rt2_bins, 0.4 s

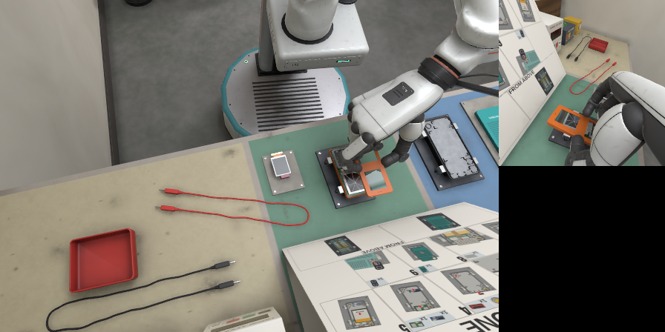R 625 -3 64, 37 2 -93, 13 -99 3, 24, tips 25 36 155, 23 98 157, 9 64 88, -15 61 79, -32 60 72. Camera 797 -280 605, -35 5 -94, 11 99 1

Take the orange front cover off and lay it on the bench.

0 148 182 108 130 129 131 237 127 124 130 128 132 130 128 128 128 128 128 128 128 128 128
